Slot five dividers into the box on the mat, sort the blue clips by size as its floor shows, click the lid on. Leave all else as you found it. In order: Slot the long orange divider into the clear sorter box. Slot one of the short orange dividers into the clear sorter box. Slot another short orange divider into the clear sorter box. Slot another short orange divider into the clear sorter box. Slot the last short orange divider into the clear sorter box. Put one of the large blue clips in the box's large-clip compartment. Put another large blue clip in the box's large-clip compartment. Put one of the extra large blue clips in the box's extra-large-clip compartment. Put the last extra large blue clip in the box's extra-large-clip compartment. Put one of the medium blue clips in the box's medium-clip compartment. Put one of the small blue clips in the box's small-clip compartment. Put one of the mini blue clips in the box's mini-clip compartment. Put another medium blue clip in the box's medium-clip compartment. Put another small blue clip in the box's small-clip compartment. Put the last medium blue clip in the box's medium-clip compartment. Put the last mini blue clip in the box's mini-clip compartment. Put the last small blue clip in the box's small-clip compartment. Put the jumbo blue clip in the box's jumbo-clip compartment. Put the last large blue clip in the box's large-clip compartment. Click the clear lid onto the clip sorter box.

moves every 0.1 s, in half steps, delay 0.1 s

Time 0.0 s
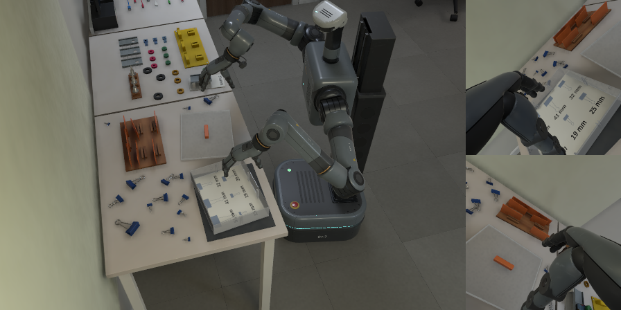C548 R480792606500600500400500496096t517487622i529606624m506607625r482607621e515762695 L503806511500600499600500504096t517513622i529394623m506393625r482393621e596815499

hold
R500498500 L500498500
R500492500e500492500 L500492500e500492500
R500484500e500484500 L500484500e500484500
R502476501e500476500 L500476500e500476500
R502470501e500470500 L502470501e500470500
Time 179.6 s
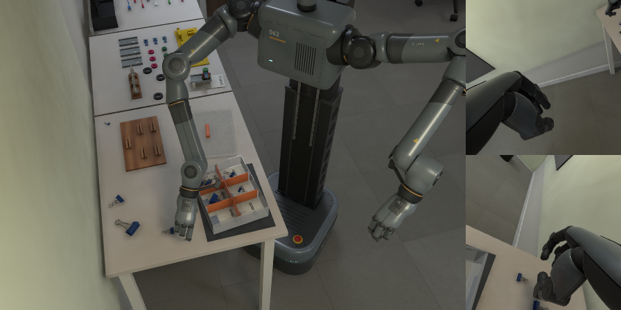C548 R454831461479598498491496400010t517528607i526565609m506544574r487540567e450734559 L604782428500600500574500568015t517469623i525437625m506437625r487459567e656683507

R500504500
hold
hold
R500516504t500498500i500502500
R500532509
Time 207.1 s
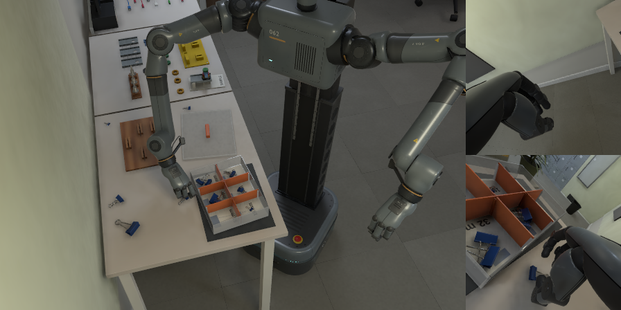C548 R448841508500600500557500418019t517522607i526571609m506544575r487540567e436723580 L603782429500600500574500568015t517469623i525437625m506437625r487459567e656683507

R500538500
R500530500
R499522502500502500500
R500510500
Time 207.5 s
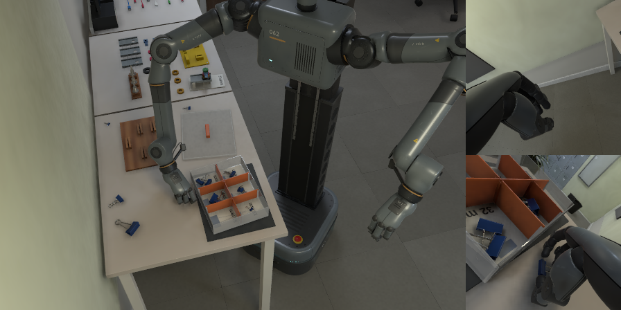C548 R449847508500600500557500418019t517522607i526570608m506544575r487540567e438729579 L604782429500600500574500568015t517469623i525437625m506437625r487459567e656683507

hold
Ri500501501
hold
Rt500502501i500498501
Rt500505501i500496501
hold
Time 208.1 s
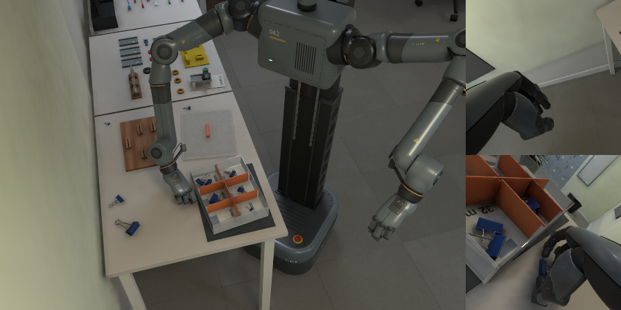C548 R449847508500600500557500418018t517522607i526570608m506544575r487540567e438730579 L604782429500600500574500568015t517469623i525437625m506437625r487459567e656683507

R499506502t500504500i500495500
Ri500495500
hold
Rt500498500i500500501
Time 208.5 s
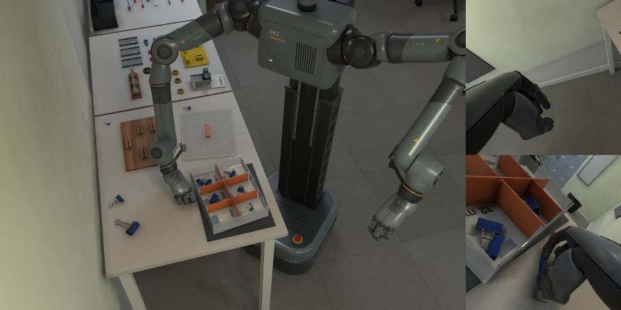C548 R449847508500600500557500417011t518526607i526565608m506544575r487540567e438730579 L604782429500600500574500568015t517469623i525437625m506437625r487459567e656683507

Rt500501499i500499499m500500498r500500498
Ri500498499m500500497r500500497
Rt500504499i500497499
Rt500503500m500500497r500500497
Rm500500497r500500497
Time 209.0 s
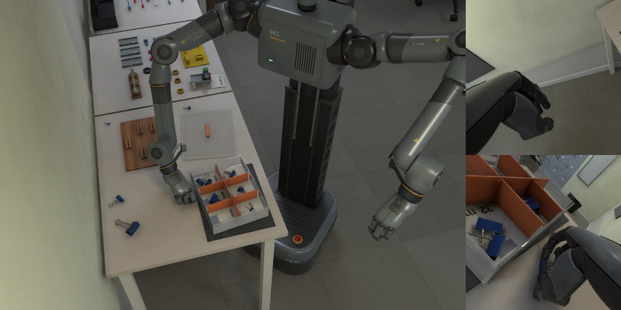C548 R449847508500600500557500418010t517527607i526564608m506544572r487540563e438730579 L604782429500600500574500568015t517469623i525437625m506437625r487459567e656683507

Rm500500497
R499502502m500500497r500500497
R499494502
R499482502i499496500m500500497r500501498
